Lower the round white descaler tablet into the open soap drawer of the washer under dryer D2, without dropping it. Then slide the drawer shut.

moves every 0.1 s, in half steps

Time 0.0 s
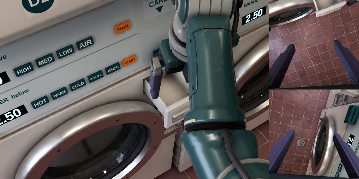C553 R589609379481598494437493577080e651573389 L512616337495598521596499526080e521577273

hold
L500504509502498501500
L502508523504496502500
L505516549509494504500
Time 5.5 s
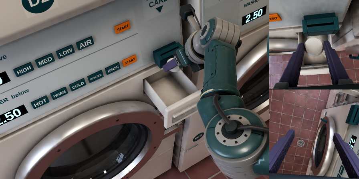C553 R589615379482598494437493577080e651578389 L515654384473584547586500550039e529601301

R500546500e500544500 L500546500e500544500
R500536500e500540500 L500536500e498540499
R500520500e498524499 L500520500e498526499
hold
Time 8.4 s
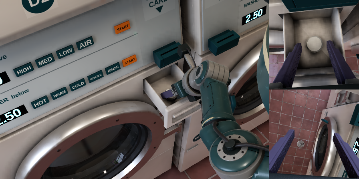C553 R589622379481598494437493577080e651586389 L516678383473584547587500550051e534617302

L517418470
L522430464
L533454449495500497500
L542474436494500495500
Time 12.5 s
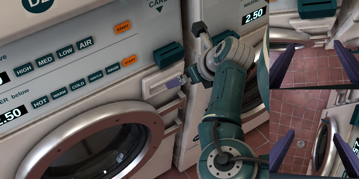C553 R589622379481598494437493577080e651586389 L521657376472584547586500551080e527609294

hold
hold
hold
hold
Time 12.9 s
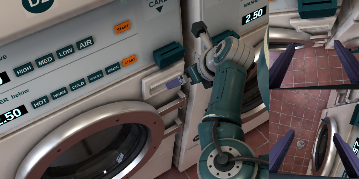C553 R589622379482598494437493577080e651586389 L521657376472584547586500551080e527609294

hold
hold
hold
hold
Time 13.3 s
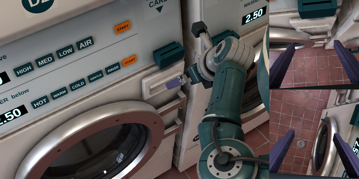C553 R589622379482598494437493577080e651586389 L521657376473584547586500550080e527609294

done
